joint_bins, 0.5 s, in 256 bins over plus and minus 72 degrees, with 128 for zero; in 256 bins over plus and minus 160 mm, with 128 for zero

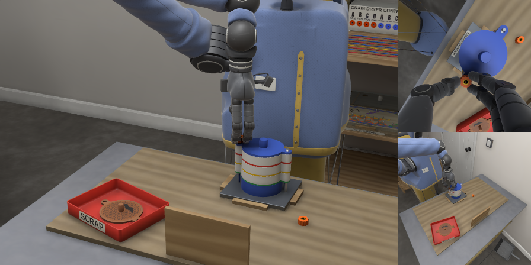R joints 136 32 -107 129 -72 34 169, 542 -86 170, 1 0 -100, 95 31 1, 14, tips 0 -19 176, 15 17 178, -15 17 178. Torso joints 449. Base. Camera 2094 103 874, -90 -17 -41, -18 98 -1

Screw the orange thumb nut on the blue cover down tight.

129 128 127 128 129 128 112 36 128 114 132 128 140 131 128 139 131 128 128 128 128
